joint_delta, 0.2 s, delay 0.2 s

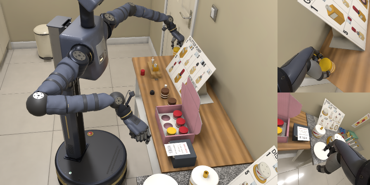R joints 64 96 -72 129 53 -59 60, 441 -419 202, 5 -2 -100, 96 -26 5, 38, tips 15 10 124, 14 83 125, 7 44 74, -10 40 66, -21 39 60. L joints 63 82 -84 59 132 -47 -59, 484 635 94, -1 -3 -100, -96 30 0, 29, tips 15 -16 124, 14 -76 125, 7 -44 63, -10 -42 56, -22 -41 51. Torso joints 718. Base. Camera 610 -1308 1187, -16 77 -62, 97 23 4

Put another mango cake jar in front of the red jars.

R500499500499500500500499t500500500i500500500m500500500r500500500l500500500 L492647513810371584692485t501468491i505532491m500500500r500499499l500500500 B500500500
